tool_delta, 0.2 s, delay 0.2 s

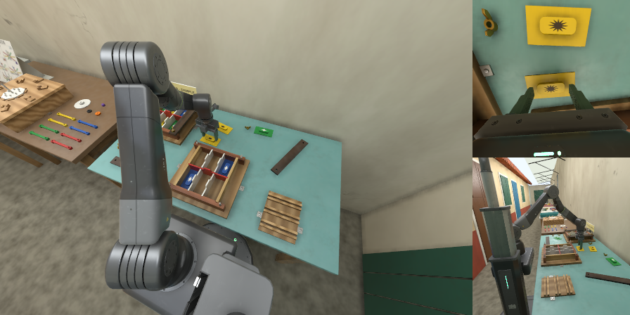R -148 676 595, 0 100 0, 91 0 -42, 71. Base. Head -68 56. Camera 710, 0 83 56, 100 0 0

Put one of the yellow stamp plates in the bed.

R500501514500500500460 B500500500 E500500
